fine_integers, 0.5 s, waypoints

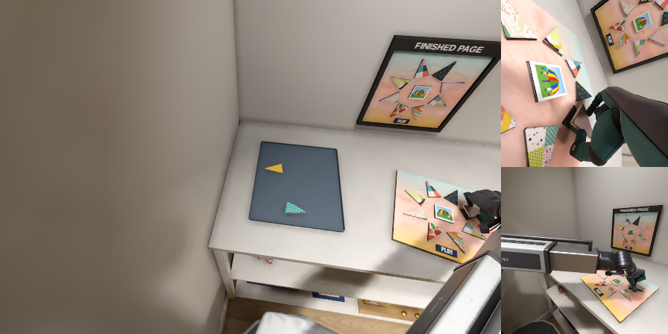R 729 -270 25, 23 -32 -92, 83 56 1, 10, tips 18 26 104, 18 69 105, 7 32 69, -8 29 64, -17 31 57. Base. Camera 20 206 770, 55 29 -78, 48 -88 0
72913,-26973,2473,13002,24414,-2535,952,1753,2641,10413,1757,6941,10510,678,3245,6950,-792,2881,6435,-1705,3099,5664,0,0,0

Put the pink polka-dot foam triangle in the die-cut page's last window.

73017,-26845,1484,12894,24415,-2404,0,1773,3136,10218,1798,6511,10311,677,3262,6929,-816,2907,6280,-1653,3098,5744,10,3,-2
